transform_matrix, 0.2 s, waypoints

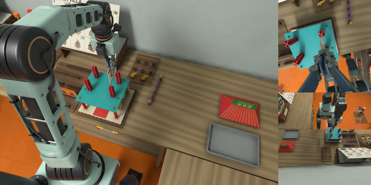R 451 58 1095, -1 0 -100, 0 -100 0, 2. Base. Camera -15 -245 1745, 50 19 -85, 31 -95 -3
matrix: 1.000 -0.005 -0.007 0.451 -0.005 -1.000 -0.002 0.058 -0.007 0.002 -1.000 1.095; gripper: 0.002
base: 0.000 0.000 0.000

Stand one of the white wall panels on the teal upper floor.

matrix: 1.000 -0.005 -0.007 0.451 -0.005 -1.000 -0.002 0.058 -0.007 0.002 -1.000 1.089; gripper: 0.000
